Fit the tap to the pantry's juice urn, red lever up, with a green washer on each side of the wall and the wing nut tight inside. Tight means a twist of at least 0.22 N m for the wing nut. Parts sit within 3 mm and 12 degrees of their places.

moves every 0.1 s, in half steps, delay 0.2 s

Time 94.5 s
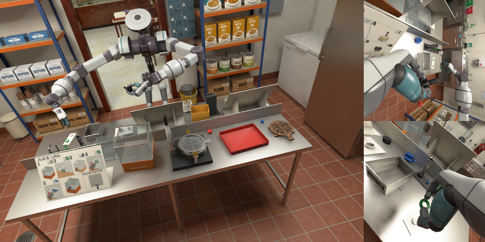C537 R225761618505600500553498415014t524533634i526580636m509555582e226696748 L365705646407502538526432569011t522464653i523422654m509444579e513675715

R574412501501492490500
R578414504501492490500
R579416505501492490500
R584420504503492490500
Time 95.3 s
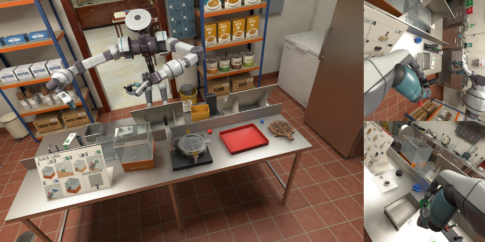C537 R256725620517599503561492421014t525533634i526580636m509555582e225689747 L365705646407502538526432569011t522464653i523422654m509444579e514675715

R591432508501492490500
R593434508501492490500
R597434507501492490500 Lt500491498i502510497
R597438507503492490500
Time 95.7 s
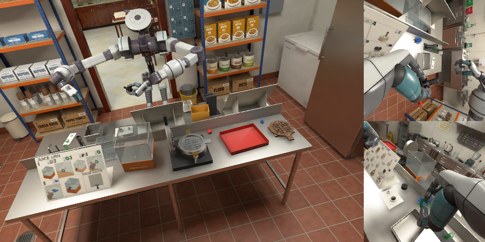C537 R274711621523597504565488425014t525533634i526580636m509555582e226686744 L366705646407502538526432569011t522464653i523422654m509444579e513675715

R599442510503492490500e517494469
R600444512501492490500e516492471
R602448513501492490500e518496472
R604454515501492490500e521500468
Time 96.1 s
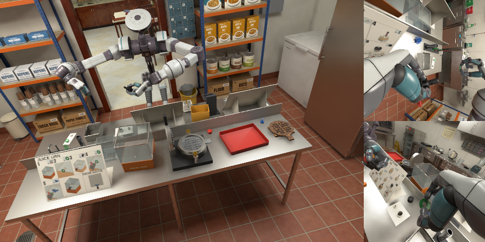C537 R294698623528596507568485428014t525533634i526580636m509555582e229685738 L366705646407502538526432569011t522464653i524422654m509444579e514675715

R606462516501492490500e521502468
R607468518501492490500e521504468
R608478521501492488500e520506472
R609488527501494488500e519510476
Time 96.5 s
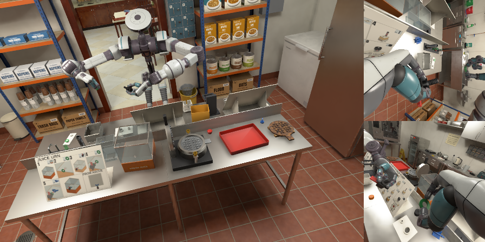C537 R316688626534594508571481432014t525533634i526580636m509555582e233684732 L365705646407502538526432569011t522464653i524422654m509444579e513675715

R602500529501494490500
R595514532501492490500
R579524529500494492500
R565532528
